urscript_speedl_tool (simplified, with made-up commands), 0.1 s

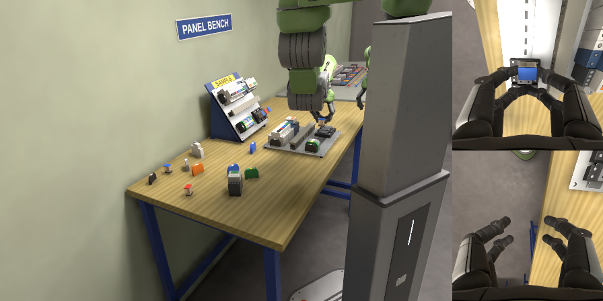R 653 483 1381, 0 100 0, -89 -1 45, 54, tips 19 -35 146, 18 35 146, -18 35 146, -18 -34 146. L 412 508 1331, -1 100 -1, -84 0 55, 20, tips 19 18 145, 18 -19 146, -18 -5 140, -18 4 140. Base. Camera 614, -4 42 90, 99 10 0

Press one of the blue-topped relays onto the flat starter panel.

right: speedl(in_tool([-0.003, -0.008, 0.002, 0.00, 0.00, 0.00]), a=5)
right: rq_move(145)
right: set_thumb([0.000, 0.000, 0.000])
right: set_index([0.000, 0.000, 0.000])
right: set_middle([0.000, 0.000, 0.000])
right: set_ring([0.000, 0.000, 0.000])
left: speedl(in_tool([-0.014, -0.014, 0.056, 0.00, 0.00, 0.00]), a=5)
left: rq_move(243)
left: set_thumb([0.000, 0.000, 0.000])
left: set_index([0.000, 0.000, 0.000])
left: set_middle([0.000, 0.000, 0.000])
left: set_ring([0.000, 0.000, 0.000])
set_base([0.000, 0.000, 0.00])
